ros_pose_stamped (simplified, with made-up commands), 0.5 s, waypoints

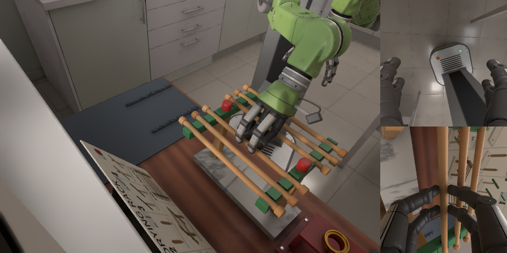R 710 49 220, 52 -21 -83, 78 -29 56, 8, tips 19 -11 146, 18 12 146, -18 12 146, -18 -12 146. L 301 96 213, 6 -13 -99, -30 -95 10, 126, tips 18 74 147, 18 -74 147, -18 -74 147, -18 74 147. Base. Camera 1111 96 652, -62 -31 -72, -50 87 5
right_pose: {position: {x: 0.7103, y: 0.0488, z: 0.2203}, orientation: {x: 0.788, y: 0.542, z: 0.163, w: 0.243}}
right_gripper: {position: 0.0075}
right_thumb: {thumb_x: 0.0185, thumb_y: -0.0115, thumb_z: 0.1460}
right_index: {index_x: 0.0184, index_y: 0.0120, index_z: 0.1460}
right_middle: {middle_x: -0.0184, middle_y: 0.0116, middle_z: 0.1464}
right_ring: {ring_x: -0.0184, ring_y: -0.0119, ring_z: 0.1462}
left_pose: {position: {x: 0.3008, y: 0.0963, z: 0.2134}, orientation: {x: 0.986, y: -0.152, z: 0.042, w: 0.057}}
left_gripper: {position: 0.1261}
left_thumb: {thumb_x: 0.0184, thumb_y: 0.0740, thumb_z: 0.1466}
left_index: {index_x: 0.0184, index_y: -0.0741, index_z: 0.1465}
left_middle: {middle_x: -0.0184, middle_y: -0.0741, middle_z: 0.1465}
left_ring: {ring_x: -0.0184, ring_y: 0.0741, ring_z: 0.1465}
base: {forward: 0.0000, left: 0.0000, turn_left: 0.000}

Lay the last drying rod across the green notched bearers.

right_pose: {position: {x: 0.7104, y: 0.0485, z: 0.2203}, orientation: {x: 0.788, y: 0.542, z: 0.163, w: 0.243}}
right_gripper: {position: 0.0143}
right_thumb: {thumb_x: 0.0185, thumb_y: -0.0146, thumb_z: 0.1464}
right_index: {index_x: 0.0184, index_y: 0.0149, index_z: 0.1464}
right_middle: {middle_x: -0.0184, middle_y: 0.0151, middle_z: 0.1465}
right_ring: {ring_x: -0.0184, ring_y: -0.0150, ring_z: 0.1467}
left_pose: {position: {x: 0.3009, y: 0.0963, z: 0.2134}, orientation: {x: 0.986, y: -0.152, z: 0.042, w: 0.057}}
base: {forward: 0.0000, left: -0.0001, turn_left: 0.000}
